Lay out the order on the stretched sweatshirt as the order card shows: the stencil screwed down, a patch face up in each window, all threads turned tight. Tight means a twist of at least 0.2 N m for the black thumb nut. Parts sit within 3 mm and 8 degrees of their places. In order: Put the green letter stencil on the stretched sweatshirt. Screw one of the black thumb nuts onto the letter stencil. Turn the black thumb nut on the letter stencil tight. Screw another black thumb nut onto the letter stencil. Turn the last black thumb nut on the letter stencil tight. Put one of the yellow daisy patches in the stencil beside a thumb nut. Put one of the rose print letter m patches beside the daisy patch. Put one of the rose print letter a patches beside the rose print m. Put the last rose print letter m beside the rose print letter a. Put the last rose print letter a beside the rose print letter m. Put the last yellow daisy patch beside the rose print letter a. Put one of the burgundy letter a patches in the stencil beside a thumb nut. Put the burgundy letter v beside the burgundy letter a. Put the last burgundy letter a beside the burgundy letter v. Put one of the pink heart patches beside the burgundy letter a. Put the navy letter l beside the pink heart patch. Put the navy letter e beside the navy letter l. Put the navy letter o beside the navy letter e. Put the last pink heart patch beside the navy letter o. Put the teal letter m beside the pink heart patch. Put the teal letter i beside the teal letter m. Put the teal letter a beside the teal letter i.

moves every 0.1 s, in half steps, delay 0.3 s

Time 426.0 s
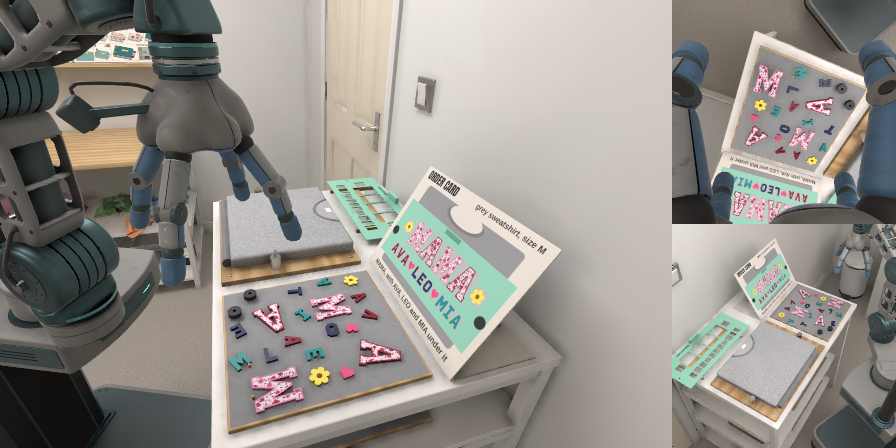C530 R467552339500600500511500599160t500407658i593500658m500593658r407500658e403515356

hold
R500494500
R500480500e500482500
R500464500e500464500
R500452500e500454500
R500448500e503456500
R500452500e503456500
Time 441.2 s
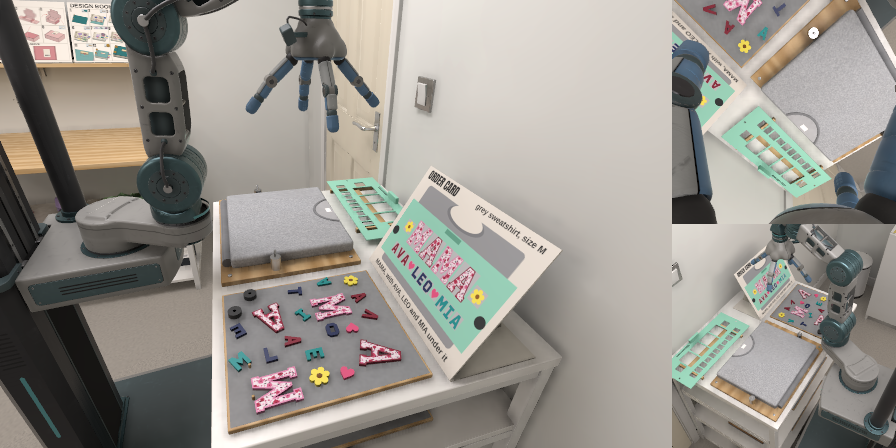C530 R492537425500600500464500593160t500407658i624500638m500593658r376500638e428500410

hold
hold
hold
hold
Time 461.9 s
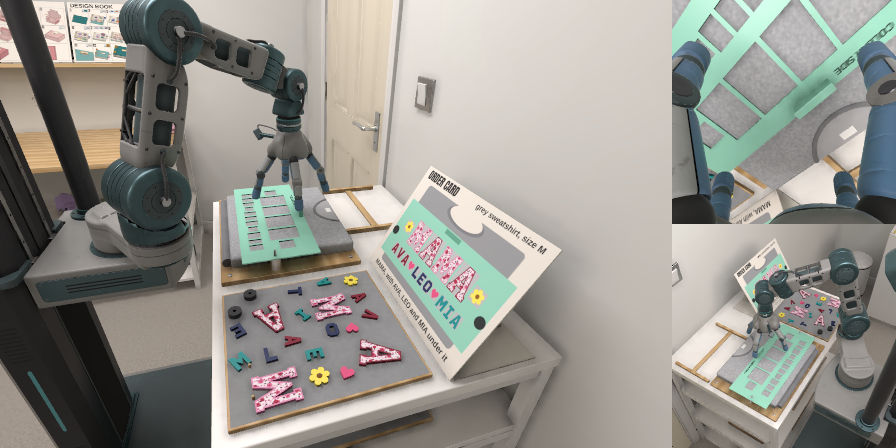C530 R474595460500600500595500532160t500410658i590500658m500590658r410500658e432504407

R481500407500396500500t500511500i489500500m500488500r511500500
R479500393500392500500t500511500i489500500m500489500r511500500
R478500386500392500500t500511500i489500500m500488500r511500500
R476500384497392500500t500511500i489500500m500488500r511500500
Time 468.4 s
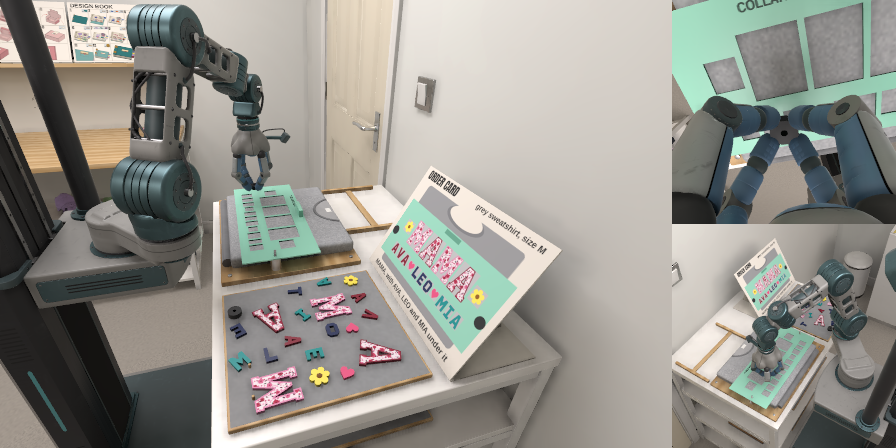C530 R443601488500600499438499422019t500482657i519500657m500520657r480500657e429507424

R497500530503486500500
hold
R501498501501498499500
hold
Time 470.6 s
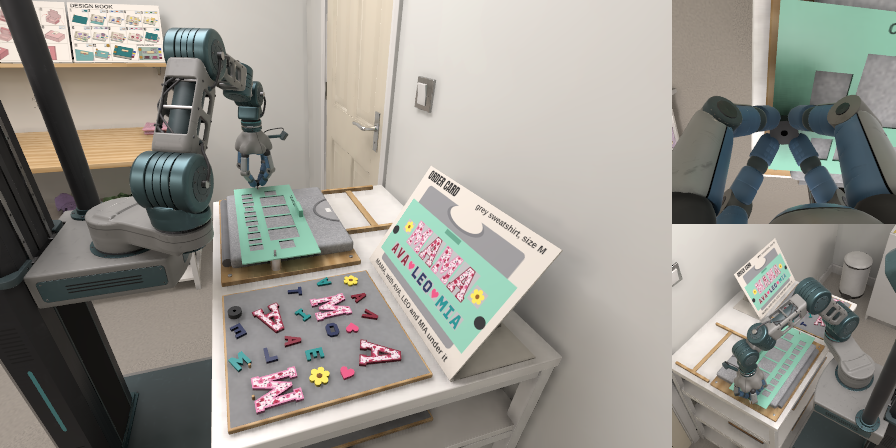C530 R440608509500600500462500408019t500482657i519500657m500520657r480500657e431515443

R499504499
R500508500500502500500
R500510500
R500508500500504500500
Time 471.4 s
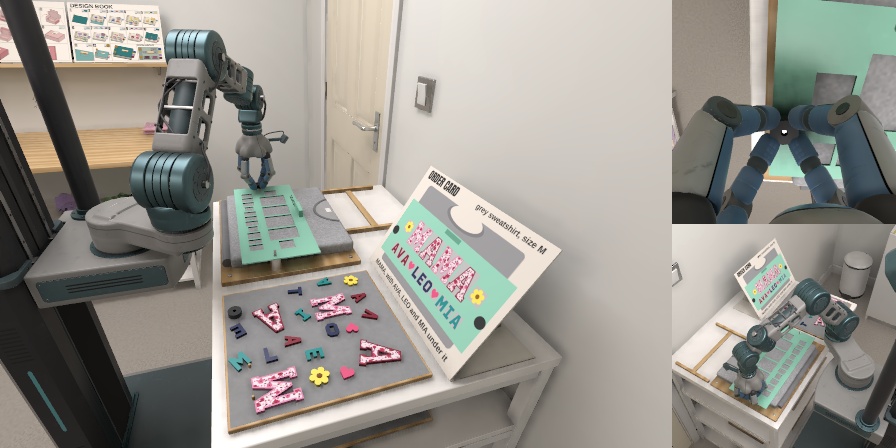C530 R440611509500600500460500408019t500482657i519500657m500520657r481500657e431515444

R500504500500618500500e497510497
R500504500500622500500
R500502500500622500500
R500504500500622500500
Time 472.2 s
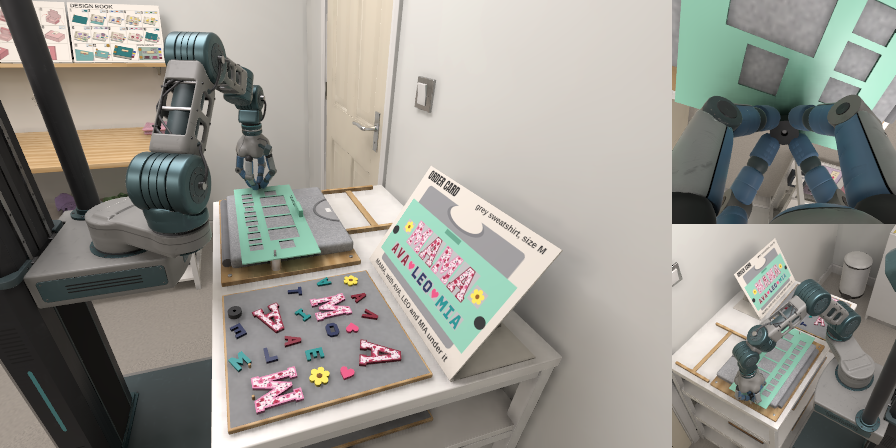C530 R440611509500600500403500525019t500482657i519500657m500520657r481500657e431516444

R500502500501622501500
R501504501501622501500
R501502501500622500500
R501502501499622501500e500508500
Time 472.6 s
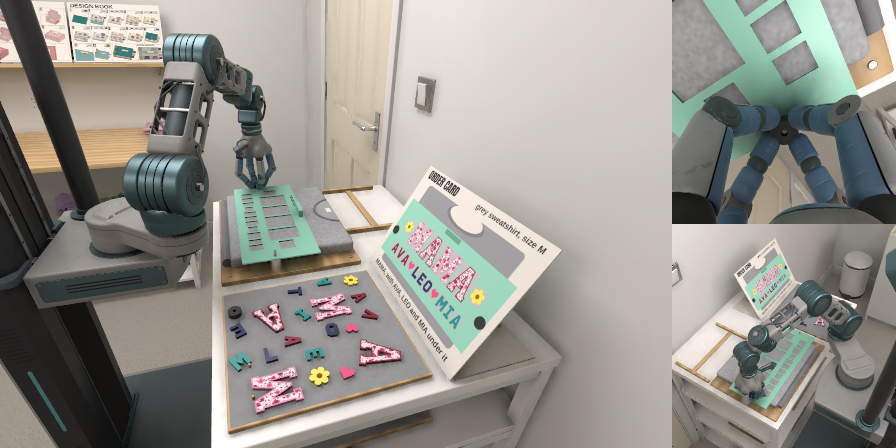C530 R440611509501600500448500585019t500482657i519500657m500520657r481500657e430517443

R501504501500622500500
R501502501500622500500
R501504501500622500500
R501504501501622501500e499510496
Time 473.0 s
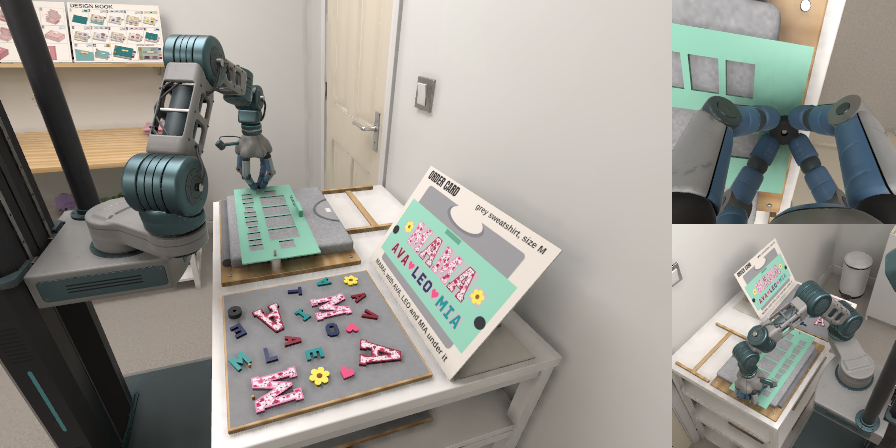C530 R439611509500600500543500590019t500482657i519500657m500520657r481500657e430517443

R503502500501622501500
R503502500500622500500
R503504500500622500500t500510495i485501492m499482491r516501491
R501502499500622500500i485501492m499482491r517501491e497508497
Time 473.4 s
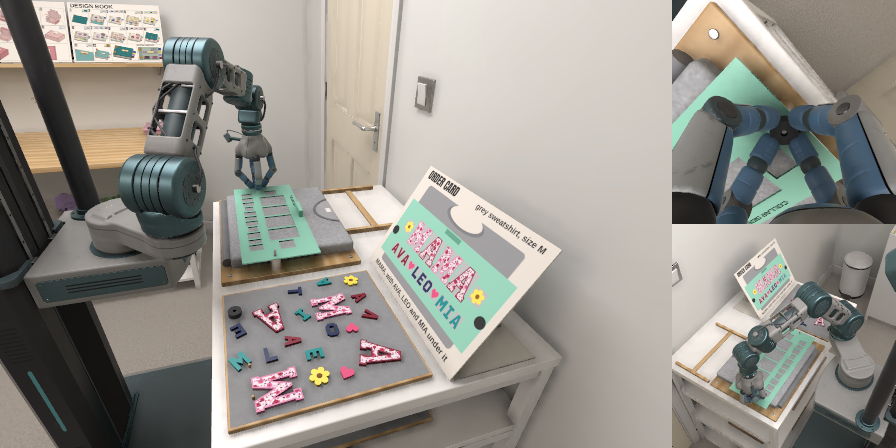C530 R439611509500600500594500535019t500482657i519500657m500520657r481500657e430518443

R501502499500622500500i485501492m499482491r517501491
R501504499500620500500i485501492m499482491r516501491
R501502499500620500500t500510496i485501493m499483492r516501492
R501502499500614500500i485501493m499483491r516501492
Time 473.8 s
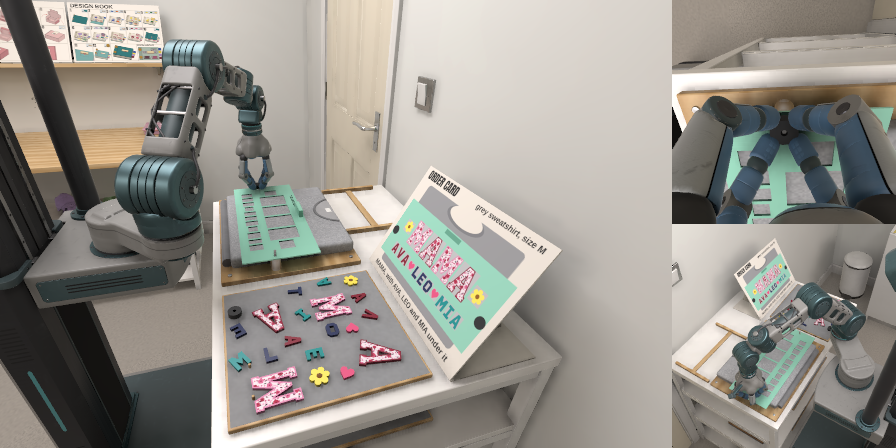C530 R439611509500600500580500440019t500481657i519500657m500520657r481500657e430520443

R500502500500572500500i485501493m499483491r516501492e497506497
R500502500500528500500i485501492m499483491r516501491
Ri485501492m499482491r516501491
Ri485501492m499483491r516501491
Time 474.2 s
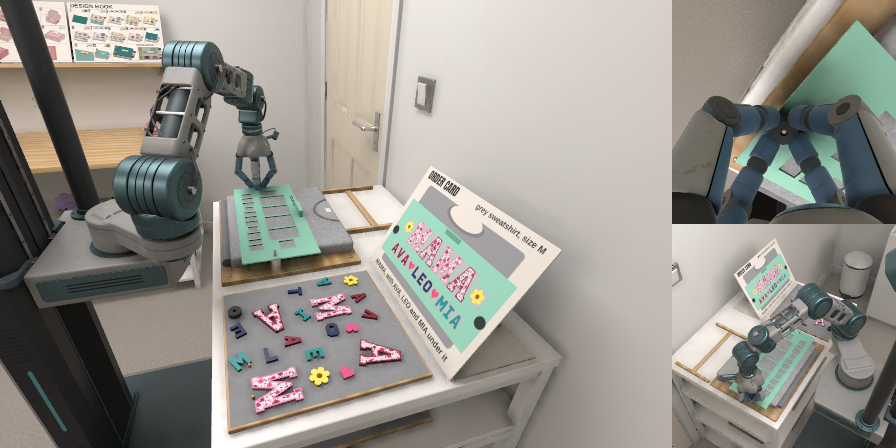C530 R440611509500600500518500402019t500481657i519500657m500520657r480500657e430520442

Ri485501493m499483491r517501492
Rt500505498i492501497m499491496r509501496
R500504500500498500500t500501500i500500499m500500501r500500501
R500504500500492500500t500498500i502500500m500502500r498500500
R500504500500484500500t500496500i504500500m500504500r496500500
R500504500500456500500t500496500i504500500m500504499r496500499
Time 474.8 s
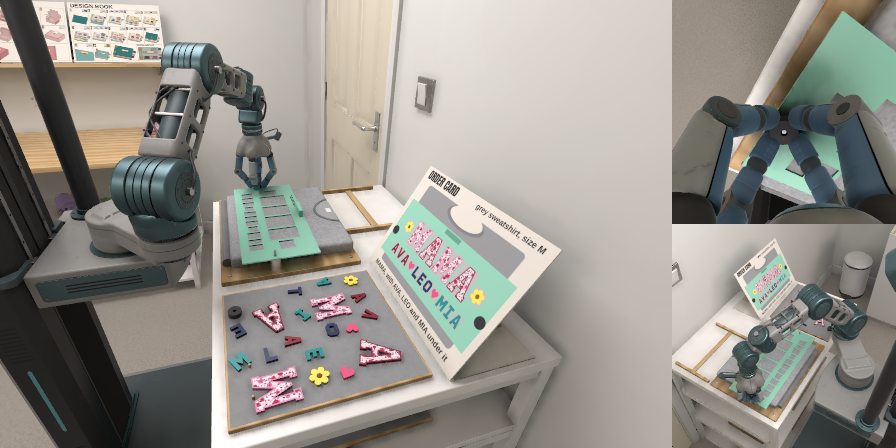C530 R440611509500600500505500400020t500481658i519500657m500520657r480500657e429521442

R500500500500416500500t500497500
R500498500500388500500t500497500r499500500
R501500499500380500500e501498501
R500500500500378500500r500500501
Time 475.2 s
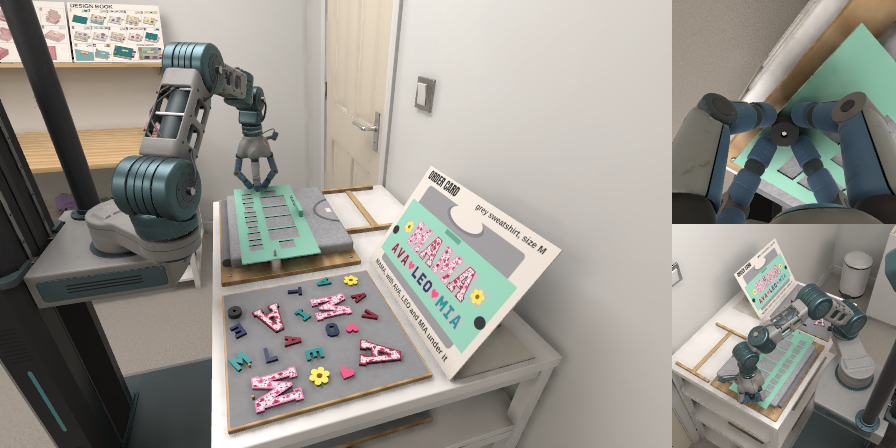C530 R440611509500600500521500402027t500477658i523500657m500524657r477500657e429521442

R500500500500378500500i501500501r499500501
R500500500500378500500
R501500499500380500500e500498497
R499500499500380500500
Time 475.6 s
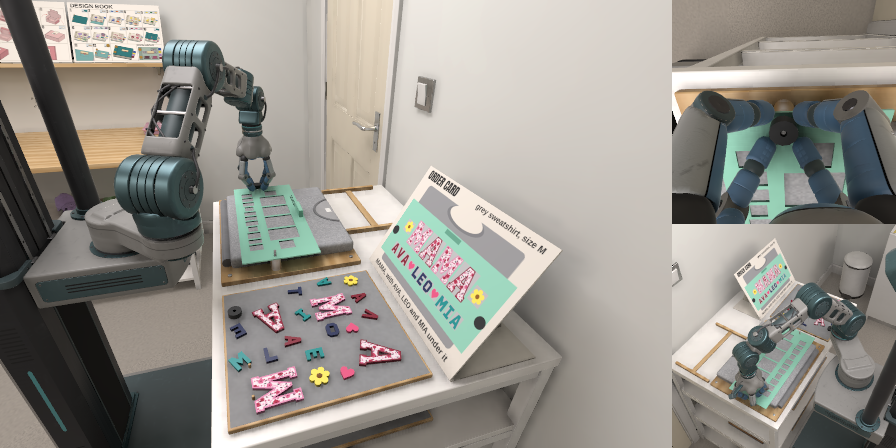C530 R440611509500600500592500461032t500475658i524500657m500525657r475500657e430520443

R500500500500378500500
R501500501500378500500
R501498501500380500500
R499500499500380500500e500498500
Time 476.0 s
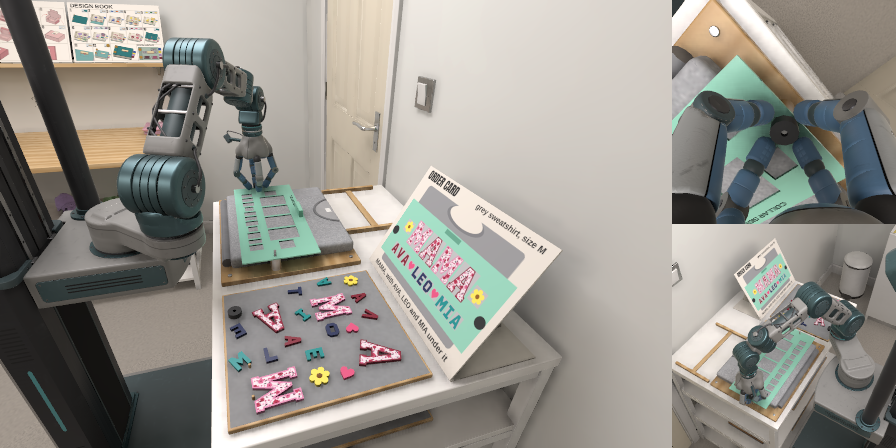C530 R439611509500600500588500547032t500475658i526500658m500525657r475500658e430519443

R500500500500378500500
R500500500500378500500
R500500500500378500500e500500500
R499500499500378500500
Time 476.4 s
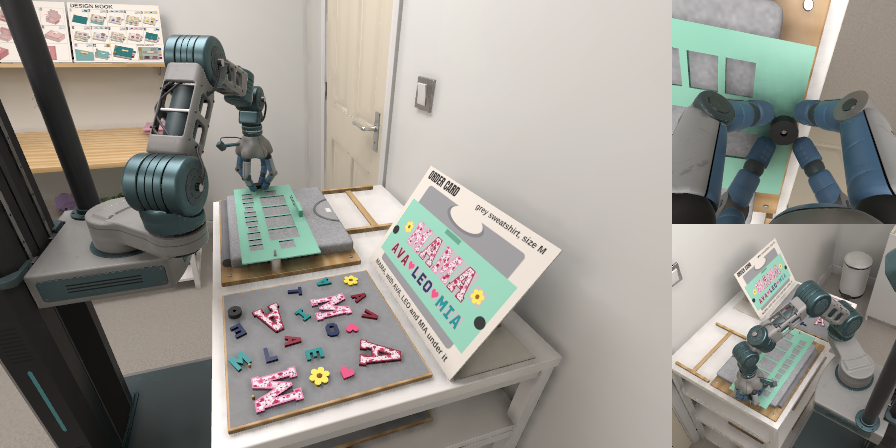C530 R440611509500600500519500598032t500475658i526500658m500525657r475500658e431518443

R499498499501380499500
R499500501501380499500
R501500501499378499500
R500500500499378499500e499500501
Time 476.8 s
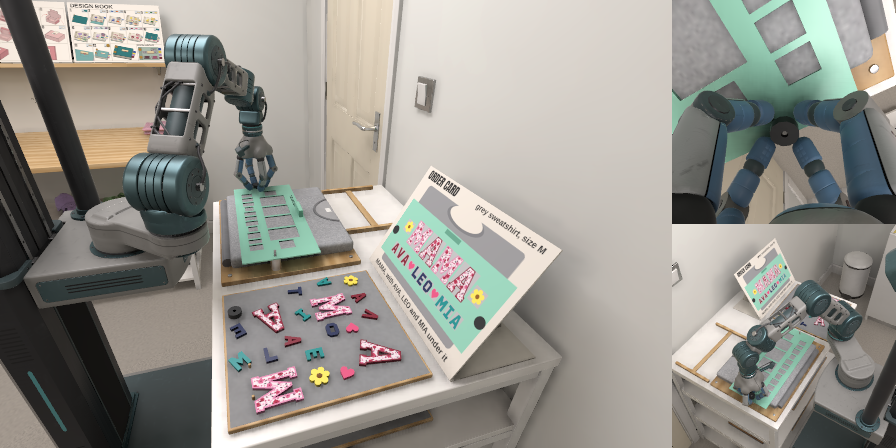C530 R440611509499600500444500583032t500475658i526500658m500525657r475500658e431517444

R500500500500380500500
R499500499500380500500
R500500500500378500500
R501500501501378499500
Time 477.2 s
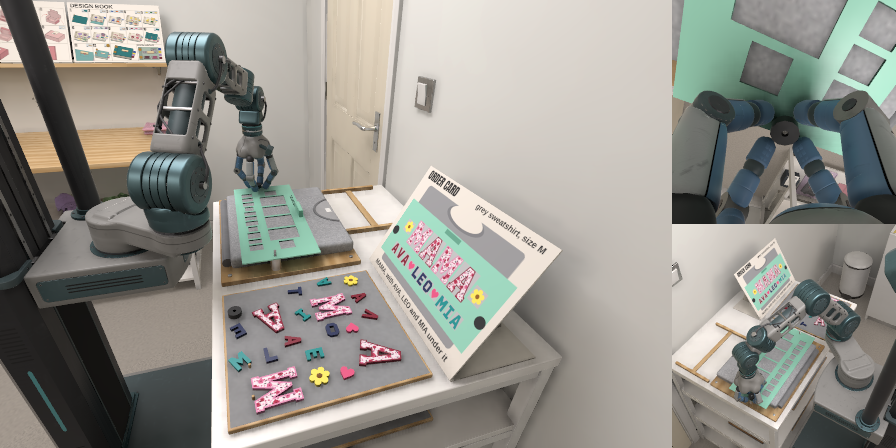C530 R440611509500600500400500498032t500475658i526500658m500525657r475500658e431516444

R500500500501378499500e499500501
R500500500500406500500
R500500500500452500500
hold
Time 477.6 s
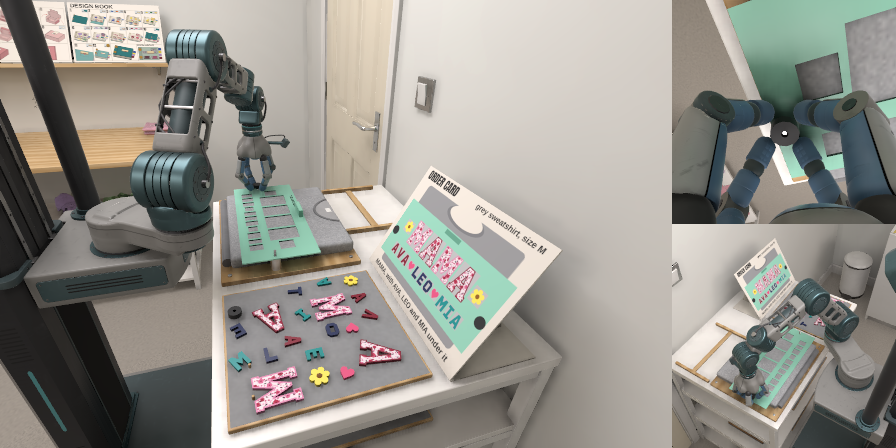C530 R440611509500600500439500421032t500475658i526500658m500525657r475500658e431515445

hold
hold
Rt500506500i494500500m500496501r505500500
R500500500500502500500
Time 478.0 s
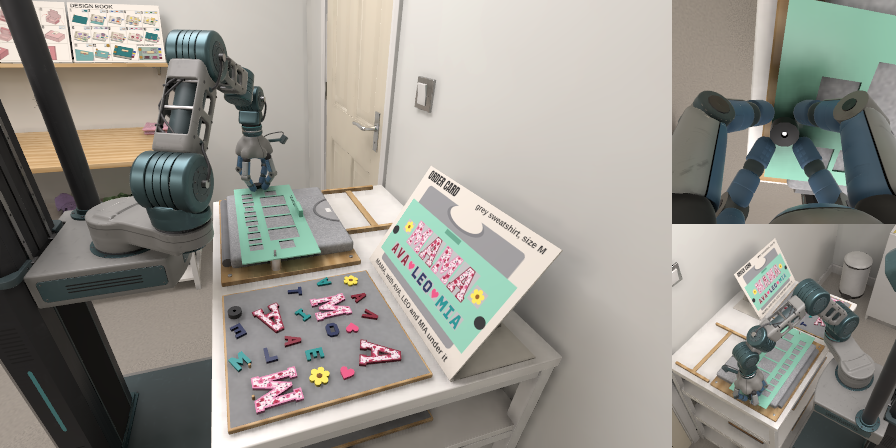C530 R440611509500600500467500405032t500475658i526500658m500525657r475500658e431515445

Rt500506500i494500500m500495500r506500500
R500500500500504500500t500502499i498500499m500498499r501500499
R499500499500512500500t500505497i492500496m500492496r507500496
R499500499500526500500t500509495i486500493m500486493r513500493
R500500500500562500500t500512494i482500491m500482491r517500491
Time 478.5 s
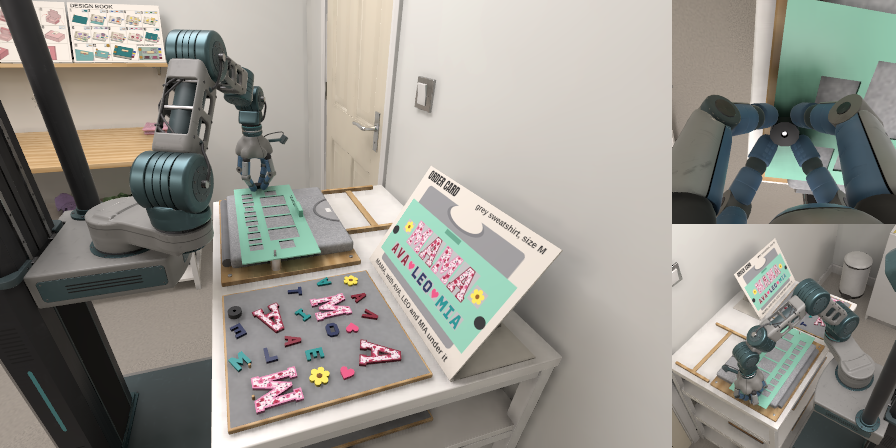C530 R440611509500600500466500406025t500479658i522500658m500523658r478500658e431515444

R500498500500598500500m500483492r516500492
R500498500500618500500e497508497
R499498499500622500500t500510495
R499498499500622500500
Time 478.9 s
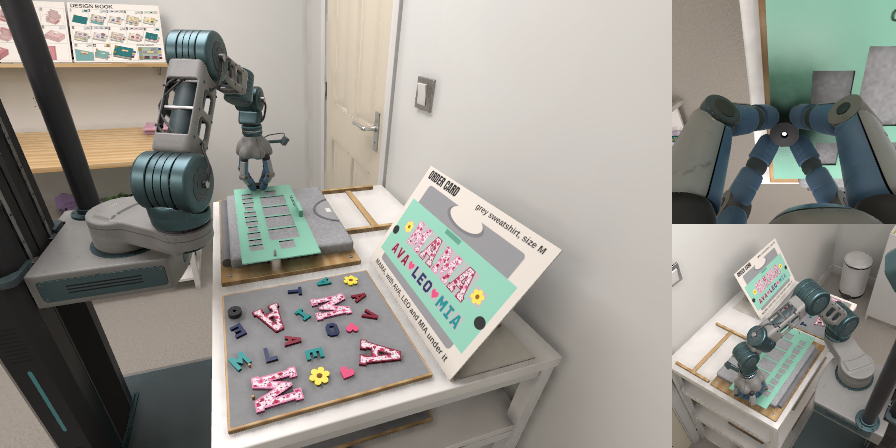C530 R440612509500600500453500412022t500480657i520500657m500521657r479500657e431515445

R500498500500622500500
R500498500500622500500
R499498501501622501500e500504497
R499498501501620501500
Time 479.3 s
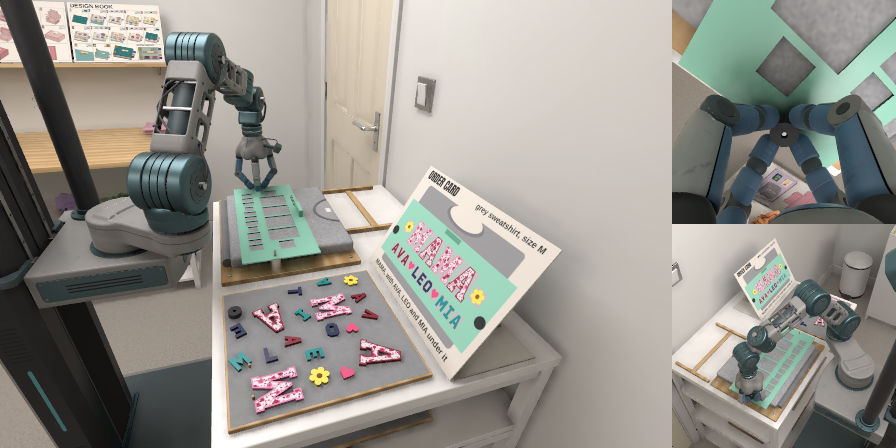C530 R440612509500600500401500488021t500481657i520500657m500521657r480500657e431516444

R499498501500620500500
R500498503500622500500e497506497
R501498501500622500500
R501498501500622500500
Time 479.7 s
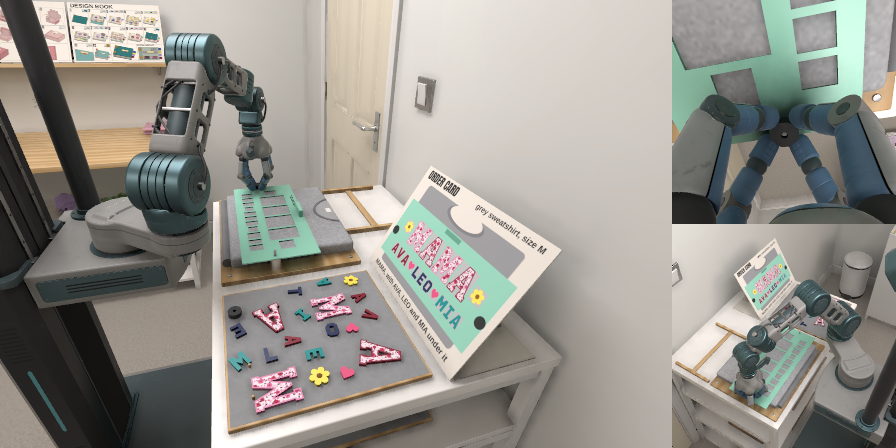C530 R440612509500600500428500570021t500481657i520500657m500521657r480500657e431517444

R501498501500622500500
R501498501501622499500e496508496
R501498501501622499500
R501496501500622500500
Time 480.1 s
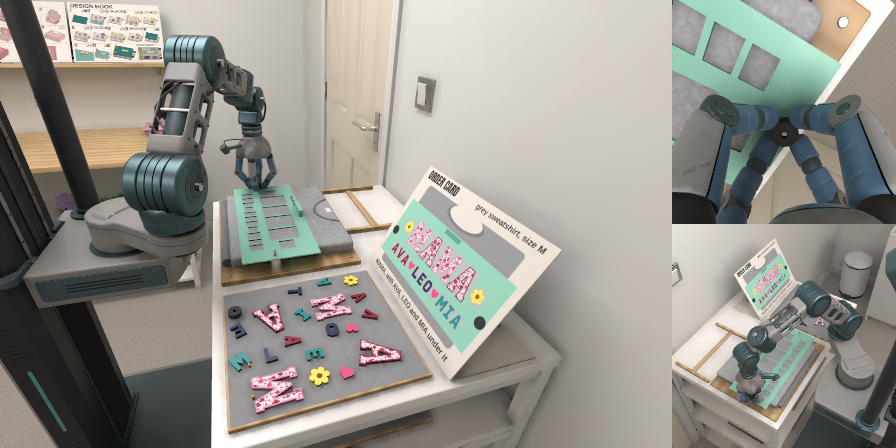C530 R439612509500600499509501600021t500481657i520500657m500521657r480500657e430518444

R501496501501622501500
R503496500500622500500
R503496500500622500500e499506496
R503498500500622500500
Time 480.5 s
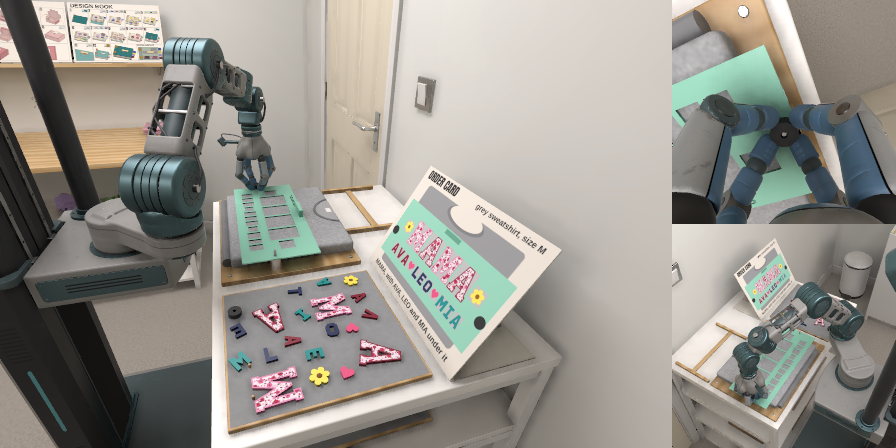C530 R439612509500600499583500556021t500481657i520500657m500521657r480500657e430519443

R501496499501622499500
R501496499500622500500
R501496499500622500500e497508494
R501496499500622500500
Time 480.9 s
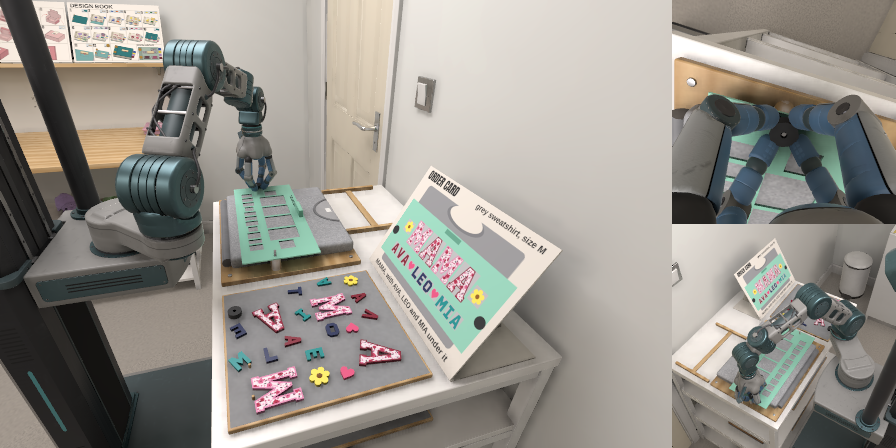C530 R439612509500600500596500470021t500481657i520500657m500521657r479500657e430520443

R500496497500614500500
R499496499500572500500
hold
R499496499500504500500
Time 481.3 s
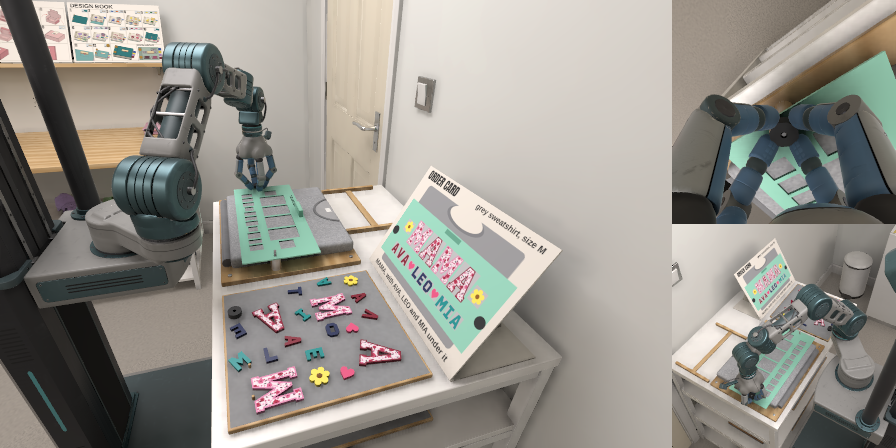C530 R440612509500600500537500407021t500481657i520500657m500521657r479500657e429521443

hold
hold
Rt500505498i491500496m500492496r508500497
R499496499500496500500t500501500i499500500m500501500r499500500
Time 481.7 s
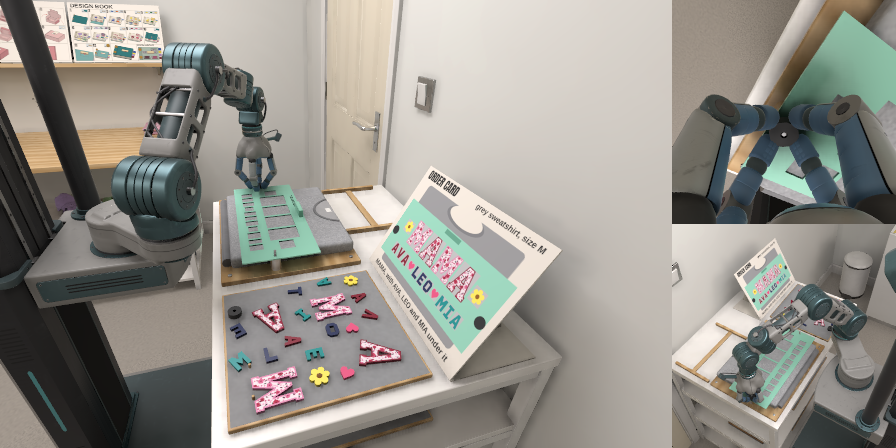C530 R440612509500600500505500400021t500481657i520500657m500521657r479500657e429521443

R500498500500488500500t500498500i502500500m500502500r498500500
R501498499500474500500t500496500i503500500m500503500r497500500
R500498497500438500500
R499500499500402500500
R500500500500382500500i502500500e499502499
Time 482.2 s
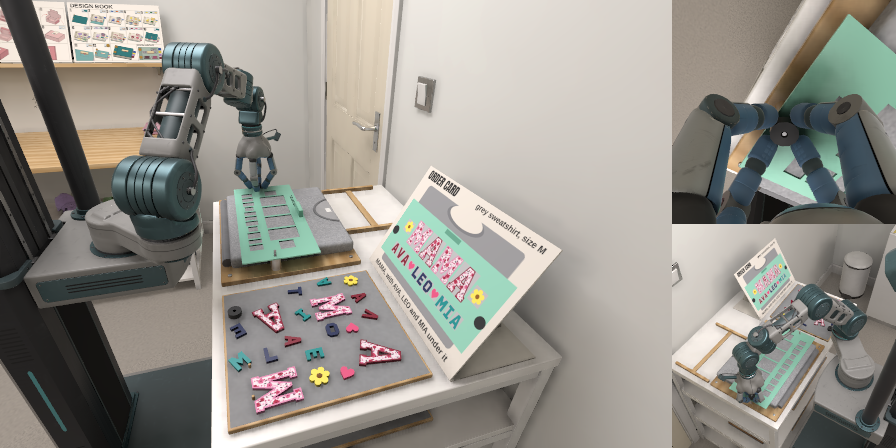C530 R440611509500600500509500400025t500479657i521500658m500523658r478500657e429521443

R501500501500378500500t500499500r499500500
R500500500500378500500i502500500
R500500500500380500500t500499500
R500500500500378500500
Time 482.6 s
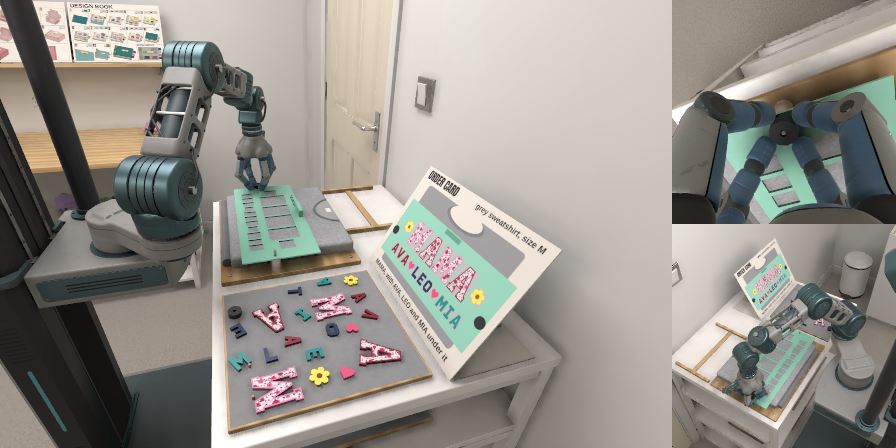C530 R440611509500600500574500433030t500476657i524500658m500525657r476500657e429520443

R501500499500378500500
R500500500500378500500e501498501
R500498500500380500500m500501500
R499498499500380500500
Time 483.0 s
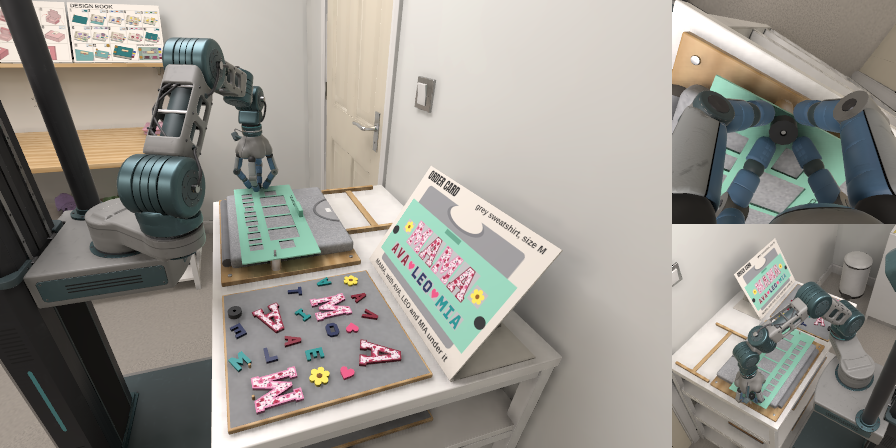C530 R440611509500600500599500515031t500475657i525500658m500525657r475500657e430519443

R500500500500380500500
R499502501499378499500e498500504
R500500500499378499500
R500500500500378500500
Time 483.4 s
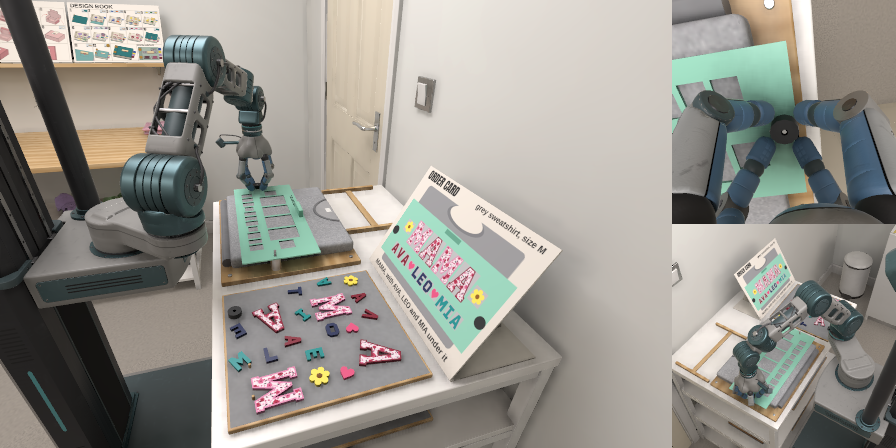C530 R440611509500600501560500580032t500475657i525500658m500525657r475500657e430518443

R501500501500380500500
R500500500500380500500e500500500
R499498499500378500500
R499500499500378500500
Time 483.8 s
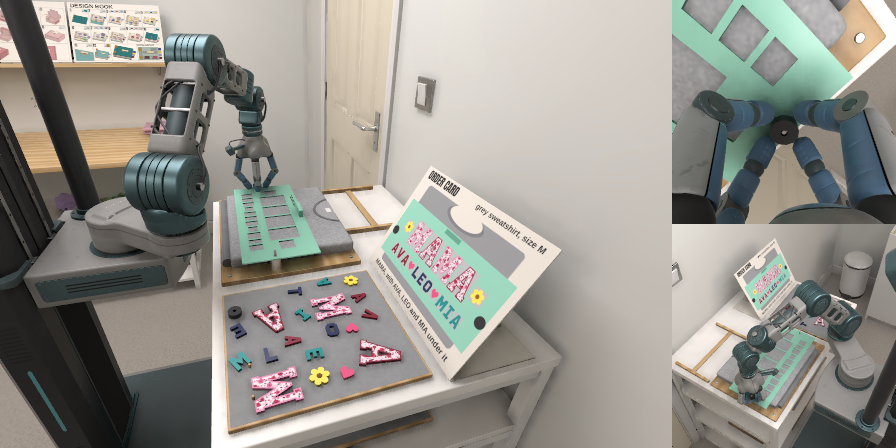C530 R440611509500600500475500597032t500475657i525500658m500526657r475500657e431517444

R500500500501378499500
R500500500501378499500e499500499
R500498500499380499500
R500500500499380499500
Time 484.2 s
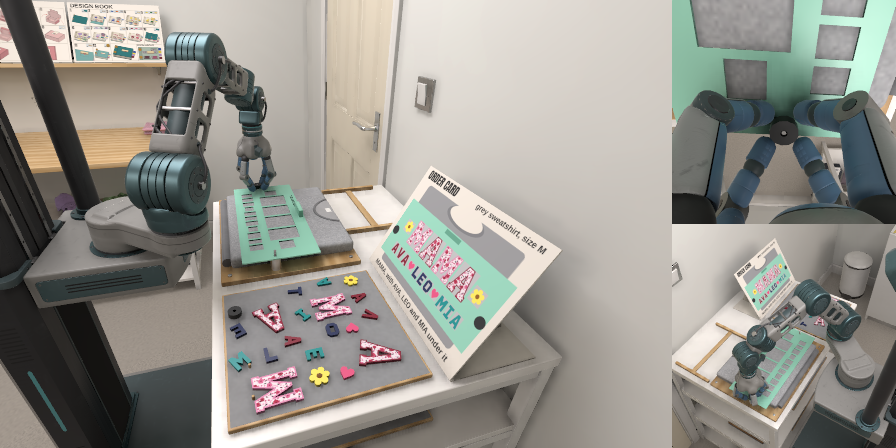C530 R440611509499600500409499542032t500475657i525500658m500526657r475500657e431516444

R500500500500378500500
R500500500500378500500
R500500500500388500500
R500500500500428500500e497504494
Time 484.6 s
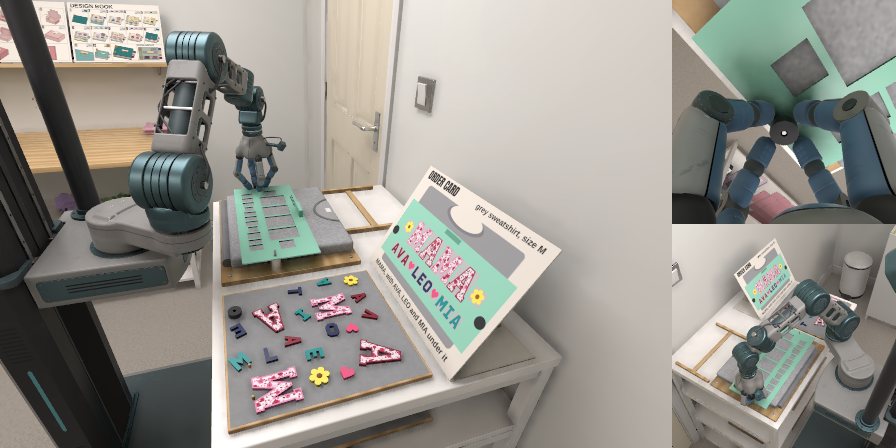C530 R440612509500600500416500446032t500475657i525500658m500526657r475500657e431516444

hold
hold
R500500503
R500500503500500500500
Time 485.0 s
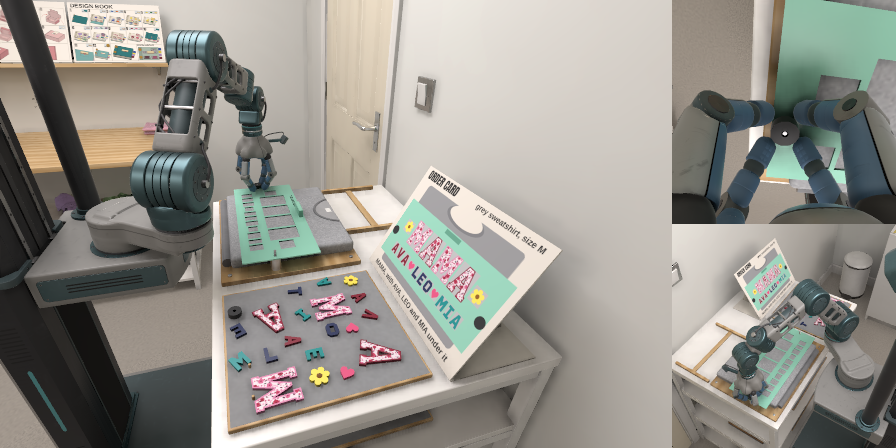C530 R440611509500600500466500406032t500475657i525500658m500526657r475500657e431515445

hold
hold
Rt500505500i495500500m500495500r505500500
hold
R500500500500502500500t500505500i495500500m500495500r505500500
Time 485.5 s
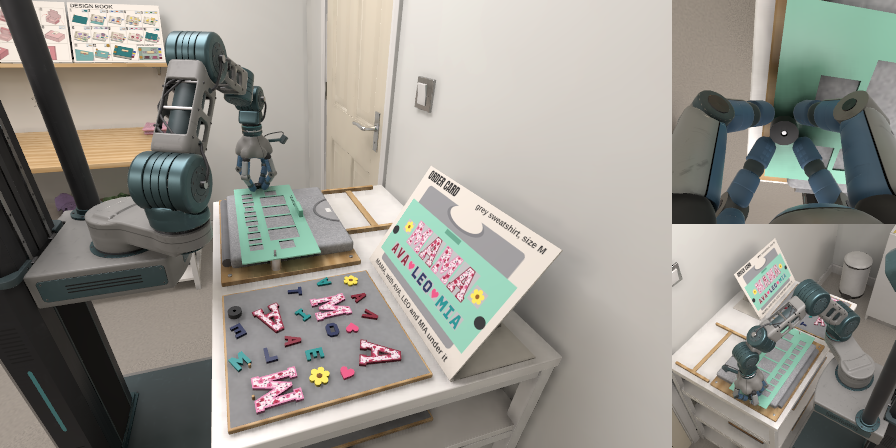C530 R440611509500600500467500406032t500475657i525500658m500526657r475500657e431516444

R500500500500504500500t500505500i494500500m500495500r505500500
R500500500500512500500t500501500i499500500m500499500r501500500
R500500500500526500500t500504498i493500497m500493497r507500497
R500502500500562500500t500508495i487500493m500487493r513500493
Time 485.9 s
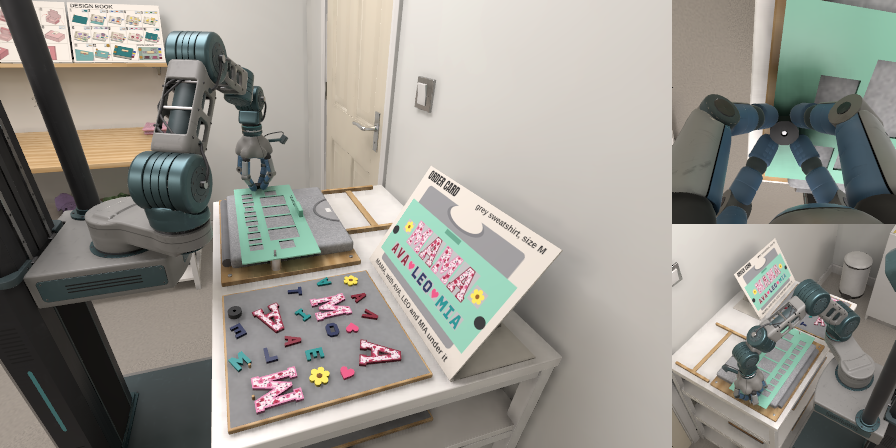C530 R440611509500600500466500406023t500480658i521500658m500522658r479500658e431516444

R500500500500598500500t500511494i482500490m500483491r517500491
R500500500500618500500i483500491
R500500500500622500500
R500498500500622500500e497508494
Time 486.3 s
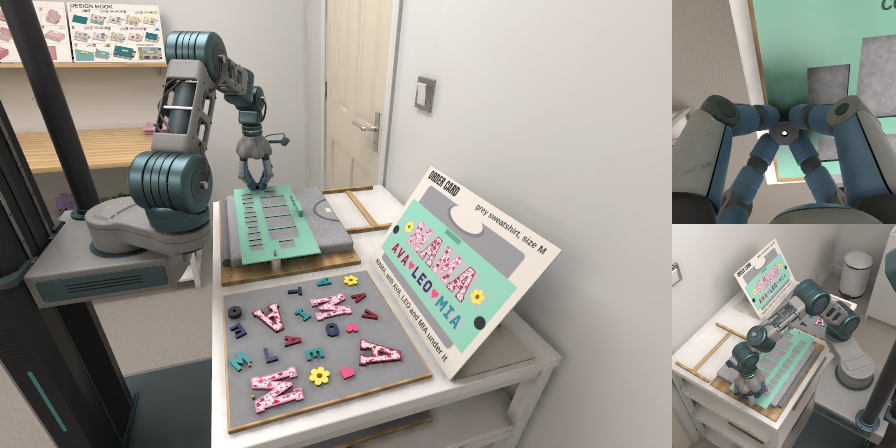C530 R440611509500600500437500422020t500481657i520500658m500520657r480500657e431516444

R500498500500622500500
R500498500500622500500
R500498500500620500500
R500498500500620500500
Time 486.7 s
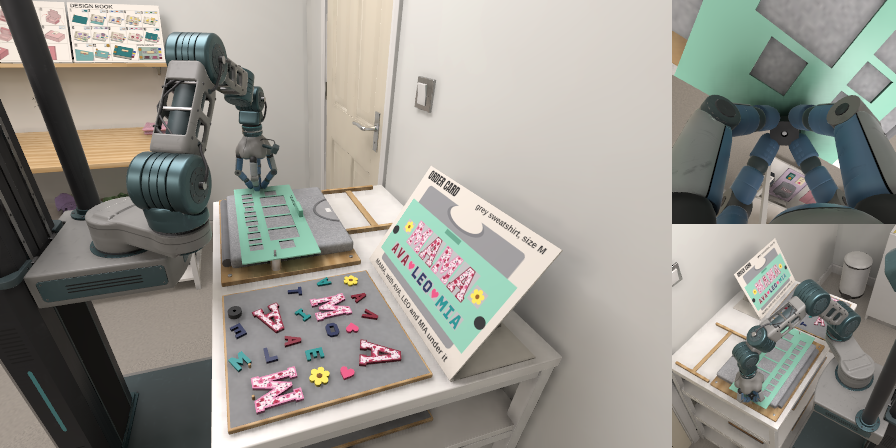C530 R440611509500600500401500488020t500481657i519500657m500520657r481500657e431516444

R500498500500622500500
R500498500500622500500e497506497
R500498500500622500500
R500498500500622500500
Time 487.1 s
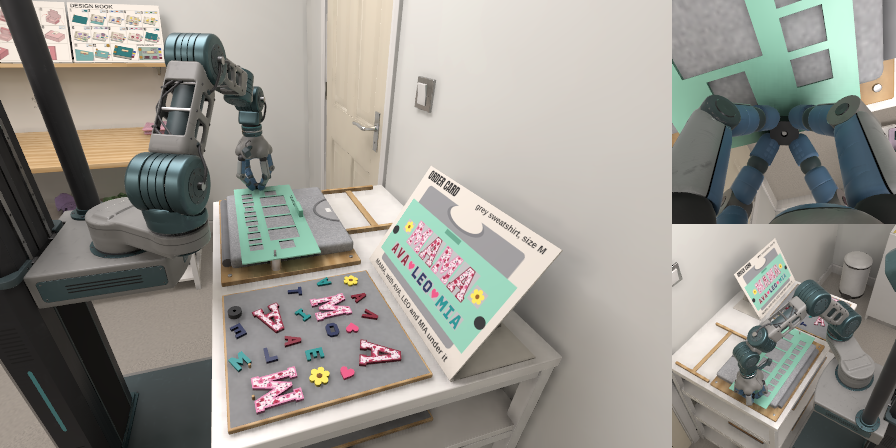C530 R440611509500600500428500570020t500481657i519500657m500520657r481500657e431517444

R501498501500622500500
R501498501500620500500e499504496
R501498501501620501500
R501498501501622501500
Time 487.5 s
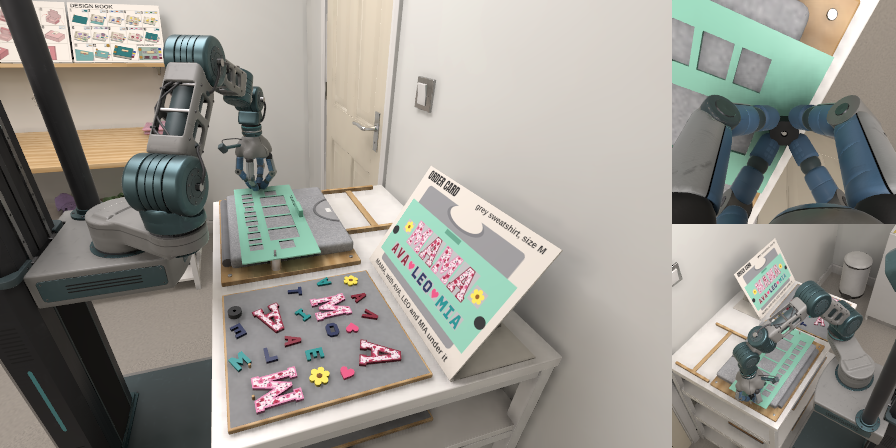C530 R440612509500600500520500598020t500481657i519500657m500520657r481500657e430517444

R501498501500622500500e499504496
R501498501500622500500
R500498500500622500500
R500498500500622500500e497504494
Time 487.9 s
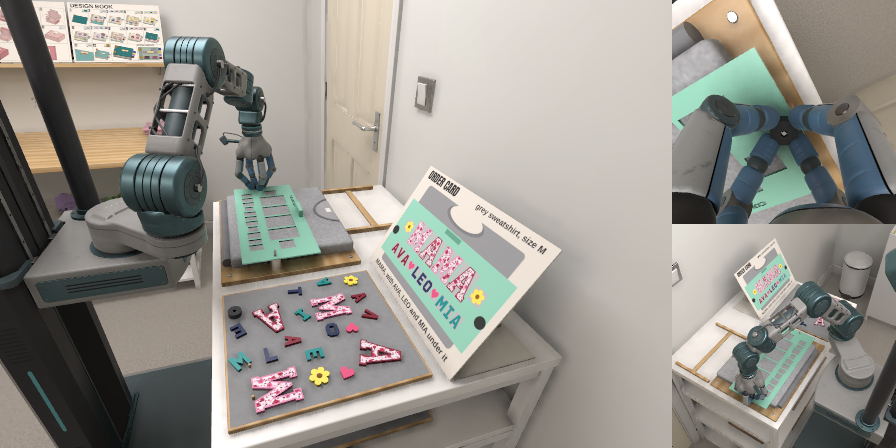C530 R439612509500600500583500556020t500481657i519500657m500520657r481500657e430518443

R500498500501622499500
R501498499501620499500
R501498499500620500500e497506494
R501498499500622500500
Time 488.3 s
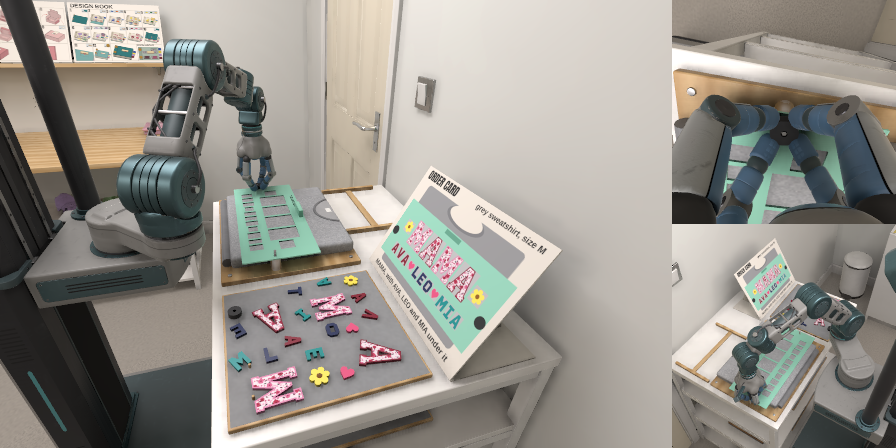C530 R439612509500600500592500460020t500481657i519500657m500520657r481500657e430519443

R500498500500614500500
R500498500500572500500
R500498500500528500500
hold
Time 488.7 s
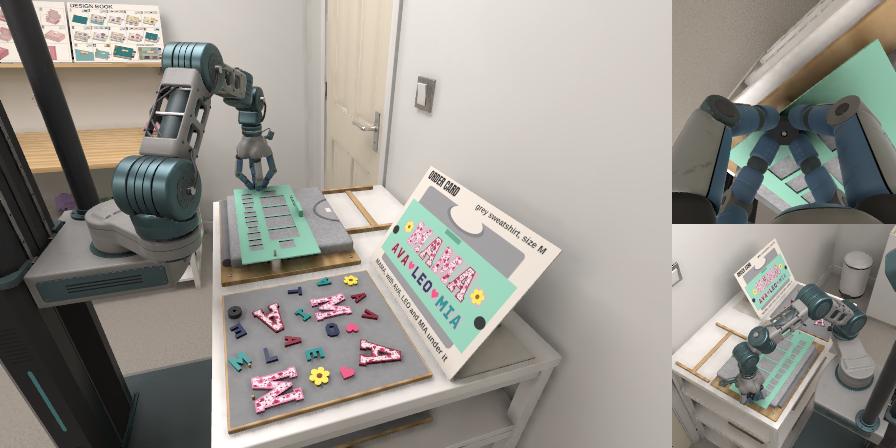C530 R440612509500600500537500407020t500481657i519500657m500520657r481500657e429521443

hold
hold
hold
R501496499
hold
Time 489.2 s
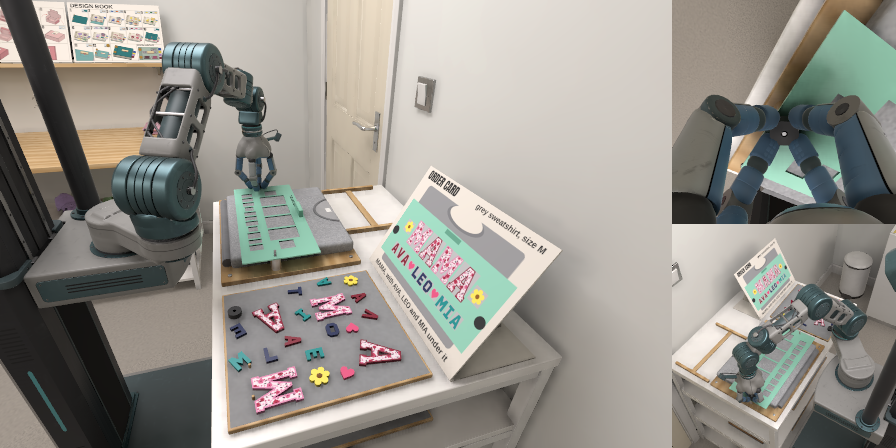C530 R440612509500600500506500400020t500481657i519500657m500520657r481500657e429521443

hold
Rt500505498i492500496m500492496r508500496
R500496500500496500500t500501500i501500500m500501500r501500500
R500496500500488500500t500498500i502500500m500502500r498500500
R500496500500474500500t500496500i504500500m500504500r496500500
R501498499500438500500
R501500499500400500500e500498497
R500500500500382500500t500498500i502500500r498500500
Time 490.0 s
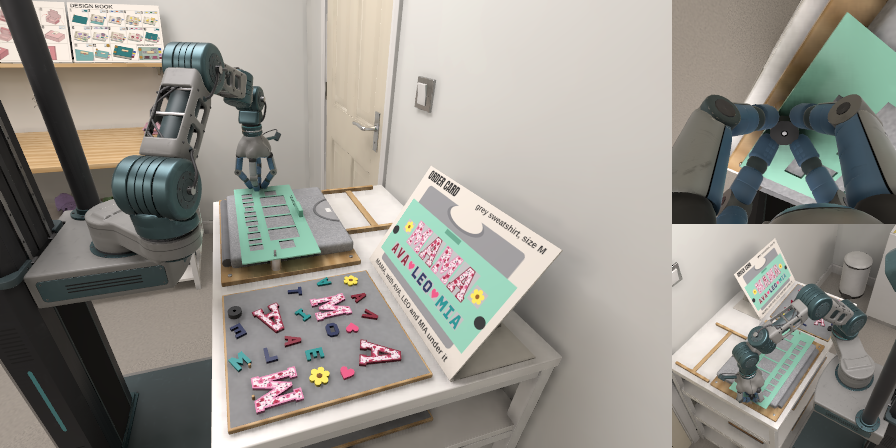C530 R440611509500600500510500400023t500480657i521500658m500522658r479500658e429521443

R497500500500378500500
R499500501500378500500
R500500500500380500500e500500500
R500500500500380500500m500501500
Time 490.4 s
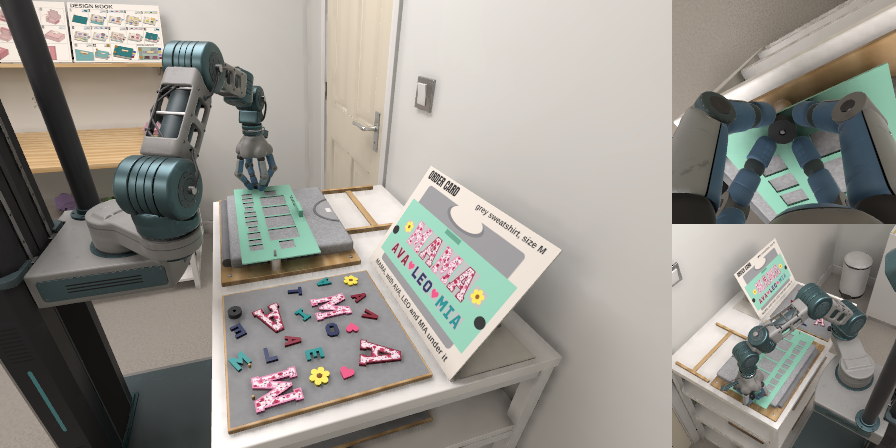C530 R440611509500600500566500425029t500476657i524500658m500525657r476500657e430520443

R499500499500378500500t500499500
R500500500500378500500
R500500500500378500500
R500500500500380500500e501500501
